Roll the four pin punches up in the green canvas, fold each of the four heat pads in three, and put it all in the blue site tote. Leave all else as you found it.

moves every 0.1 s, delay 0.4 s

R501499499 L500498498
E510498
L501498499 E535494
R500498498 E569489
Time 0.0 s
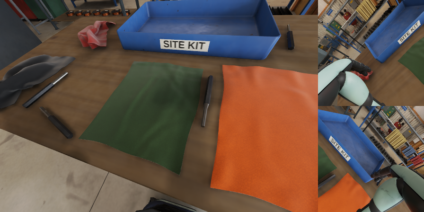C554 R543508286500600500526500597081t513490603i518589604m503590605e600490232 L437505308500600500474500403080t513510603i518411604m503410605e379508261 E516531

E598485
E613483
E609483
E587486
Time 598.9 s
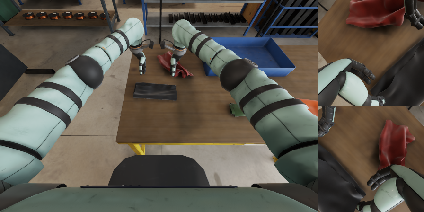C559 R518614368492579439505562579036t513515605i517564605m503564605e555560310 L477614371498579438491438422036t512486604i518437605m503437605e448558311 E500555

R500498497
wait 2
R498494498502499499500 L495493496502499500500
R495489499505499499500 L490488494505499500500
R492484499508499500500 L485483493507498500500
R490482499509498500500 L482480492509497499500
R490481500510498500500 L482479492510498499500
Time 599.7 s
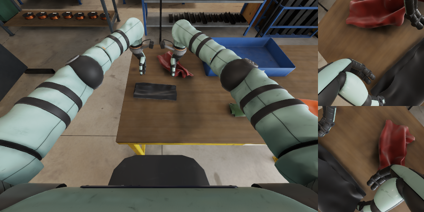C559 R517614368492579439505561579036t513515605i517564605m503564605e555560310 L477614371498579439492439421036t512486604i518437605m503437605e448558311 E500555

R491481501510498500500 L482479493509498499500
R493483501508498500500 L485481494508498499500
R493486500507499499500 L488485495506498500500
R495489500505499499500 L490488496504498500500
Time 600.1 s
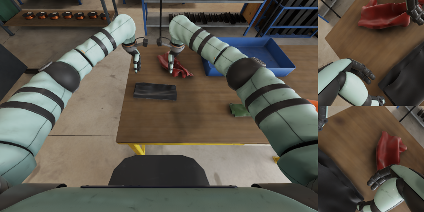C559 R514608369494586449503551586036t513515605i517564605m503564605e560560310 L471607369500586450494450414036t512486604i518437605m503437605e430562309 E500555

R497492500504499500500 L493491497503499500500
R499495499 L497495498502500500500
hold
hold
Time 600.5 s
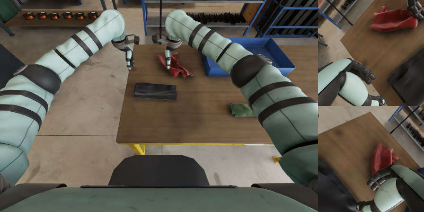C559 R510601370496592460502540592036t513515605i517564605m503564605e562558311 L464600367502592460496460408036t512486604i518437605m503437605e416561306 E500555

hold
hold
hold
R500498499
hold
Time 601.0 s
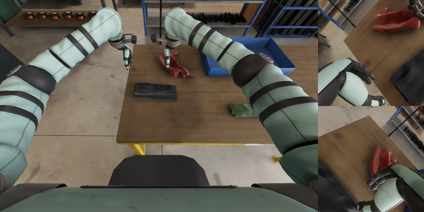C559 R510600371497593463501537593036t513515605i517564605m503564605e562557311 L463599367502593462497462407036t512486604i518437605m503437605e413561305 E500555

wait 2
B500497500
B502488500
B505475500
B507463501
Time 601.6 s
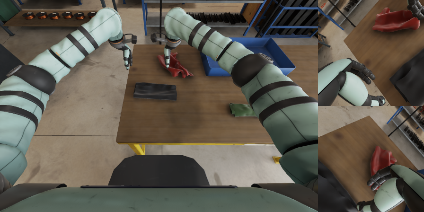C559 R510600371496593463501537593036t513515605i517564605m503564605e562557311 L463599367502593462497462407036t512486604i518437605m503437605e413561305 E500555

B508453501
B509445500
R502499498 B510441500
B510441501
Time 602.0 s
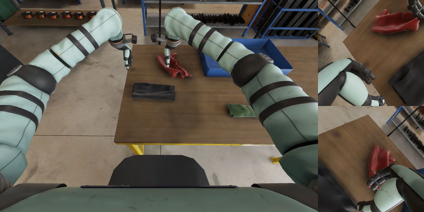C559 R511600371497593463501537593036t513515605i517564605m503564605e566557311 L464599367503593462496463407036t512486604i518437605m503437605e417561306 E500555

B509443501
B509448500
L498498498 B508457500
B506467500
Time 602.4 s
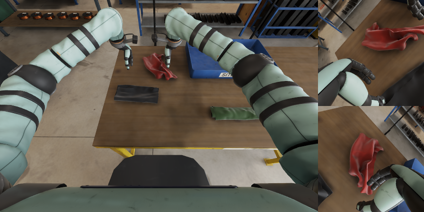C559 R510600371496593463501538593036t513515605i517564605m503564605e562557310 L463599367502593462497462407036t512486604i518437605m503437605e413561306 E500555

B503479500
hold
hold
hold
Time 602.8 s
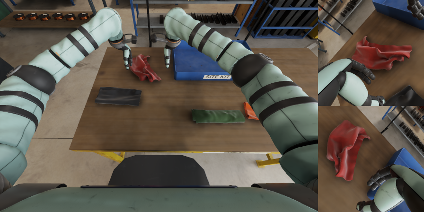C559 R509600371496593463501537593036t513515605i517564605m503564605e561557310 L463599367502593462497462407036t512486604i518437605m503437605e411561305 E500555

hold
hold
hold
hold
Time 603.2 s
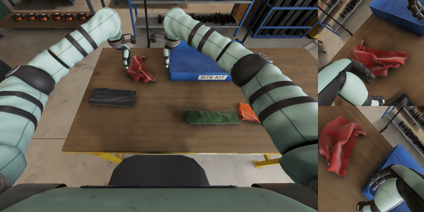C559 R509600370496593463501537593036t513515605i517564605m503564605e561557311 L462599367502593462497462407036t512486604i518437605m503437605e412561305 E500555

hold
hold
hold
B500502500
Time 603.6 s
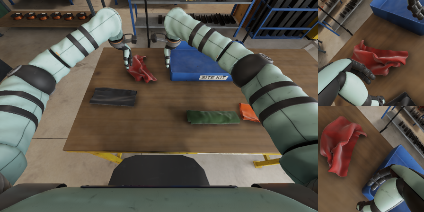C559 R510600371496593463501538593036t513515605i517564605m503564605e562557310 L463599367502593462497462407036t512486604i518437605m503437605e413561305 E500555

B500511499
B500525498
B500536498
B500539498
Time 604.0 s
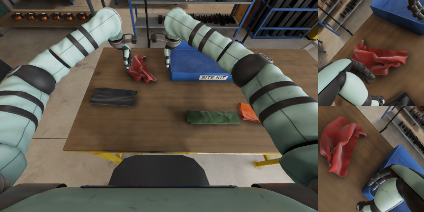C559 R510600371497593463501537593036t513515605i517564605m503564605e563557311 L463599367502593462497462407036t512486604i518437605m503437605e413561305 E500555

B500532499
B500517500
hold
hold
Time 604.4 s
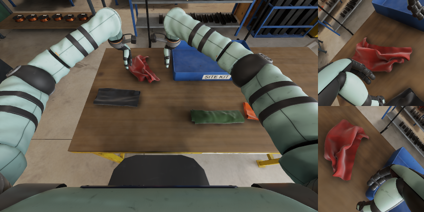C559 R508600371496593463501538593036t513515605i517564605m503564605e559557311 L462599367501593462497462407036t512486604i518437605m503437605e410561305 E500555

hold
hold
hold
hold
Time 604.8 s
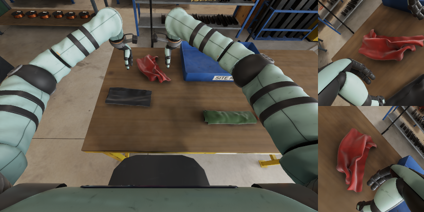C559 R512600371497593463501537593036t513515605i517564605m503564605e567557310 L465599367503593462496462407036t512486604i518437605m503437605e418561306 E500555

hold
hold
hold
R502500500503503500500 L496498496501501500500
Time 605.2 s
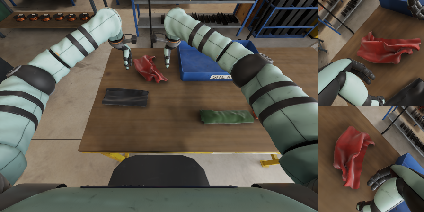C559 R509600371496593463501537593036t513515605i517564605m503564605e562557311 L463599367502593462497462407036t512486604i518437605m503437605e412561305 E500555

R499502501506505499500 L486498494502503500500
R497504502508508499500 L479498492503505500500
R497506504509511499500 L476499491504506499500
R499508504509512498500 L476499491504506499500
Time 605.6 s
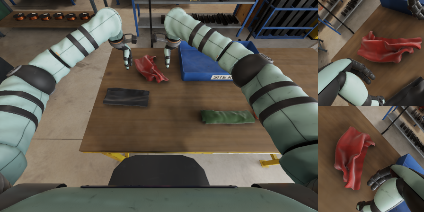C559 R510600371496593463501537593036t513515605i517564605m503564605e562557311 L463599367502593462497462407036t512486604i518437605m503437605e413561305 E500555

R499508504509512498500 L478498491503506500500
R499508504508512498500 L480498491503506500500
R499509504507512498500 L481498492504507499500
R498510503507513498500 L481499492504507499500
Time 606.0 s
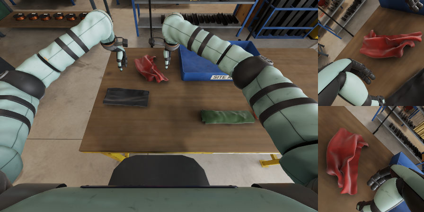C559 R509603373494596474513527595036t513515605i517564605m503564605e564559310 L455599364500594467490467406036t512486604i518437605m503437605e405563301 E500555

R497510503506513498500 L482499492504507499500
R497510503506513498500 L483499493504507499500
R497511502506514497500 L484499494503507499500
R497512502505514497500 L485500494503507499500
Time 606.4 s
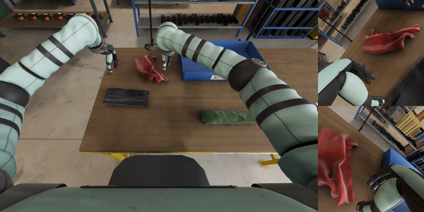C559 R508608376493599487532515594036t513515605i517564605m503564605e561561310 L445599361498596473480473406036t512486604i518437605m503437605e395564294 E500555

R497512502504514498500 L486500494504507499500
R497511502503513498500 L488500494504506499500
R498509501503511498500 L491500495503506499500
R499506500502508499500 L494499497502505499500
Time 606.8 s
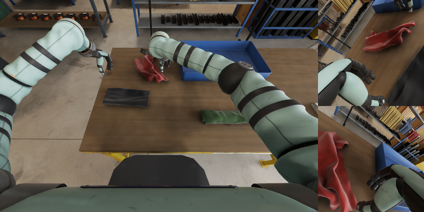C559 R507613378495600497551505586036t513515605i517564605m503564605e554563309 L437599359497598479470479407036t512486604i518437605m503437605e389566288 E500555

R499504499501505499500 L497499497501503499500
R500501499501503499500
hold
R502498498 L501498499
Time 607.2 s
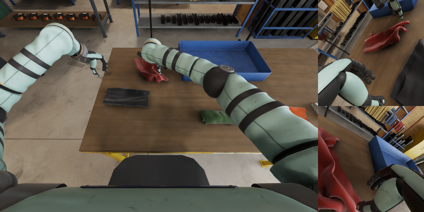C559 R505619380499600502567499574036t513515605i517564605m503564605e542564307 L432600357497599485460485410036t512486604i518437605m503437605e384568282 E500555

hold
Rt500503500i500498501m500497500
R501501498t500504499i500499500m500499499
R502504498t501509499i500496500m500497500
